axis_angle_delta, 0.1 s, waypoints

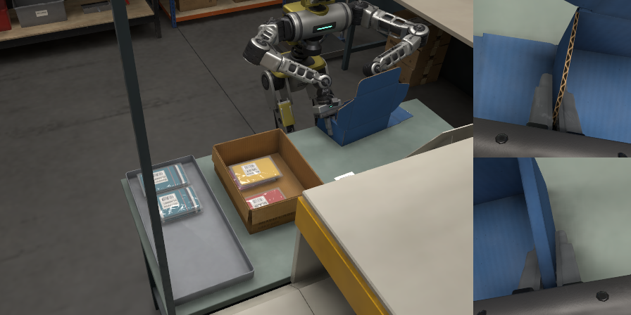R 497 -175 33, 49 4 -87, 9 -100 0, 9. L 495 64 25, 50 1 -87, 1 -100 0, 3. Base. Camera 1684 -1149 1200, -68 31 -66, 42 91 0

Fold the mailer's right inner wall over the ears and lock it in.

right position: 4.3 -7.5 0.0; rotation: 0.13 -0.99 -0.02 0.9; gripper: 0.6
left position: 4.7 -6.6 0.0; rotation: 0.03 -0.09 1.00 0.4; gripper: 0.5
base: 0.0 0.0 0.0
